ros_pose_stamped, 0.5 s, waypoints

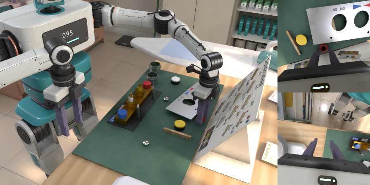R 374 -204 173, 0 0 -100, -21 98 0, 56. L 615 244 32, 0 0 -100, -3 100 0, 35. Base. Camera 944 -594 762, -50 65 -57, 79 62 0
right_pose: {position: {x: 0.3738, y: -0.2043, z: 0.1727}, orientation: {x: 0.104, y: -0.995, z: 0.002, w: 0.001}}
right_gripper: {position: 0.0564}
left_pose: {position: {x: 0.6154, y: 0.2440, z: 0.0319}, orientation: {x: -0.016, y: 1.000, z: 0.000, w: 0.000}}
left_gripper: {position: 0.0347}
base: {forward: 0.0000, left: 0.0000, turn_left: 0.000}

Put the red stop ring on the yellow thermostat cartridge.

right_pose: {position: {x: 0.3737, y: -0.2044, z: 0.1727}, orientation: {x: 0.104, y: -0.995, z: 0.002, w: 0.001}}
left_pose: {position: {x: 0.5392, y: 0.2332, z: 0.0914}, orientation: {x: -0.039, y: 0.999, z: 0.001, w: -0.002}}
left_gripper: {position: 0.0002}
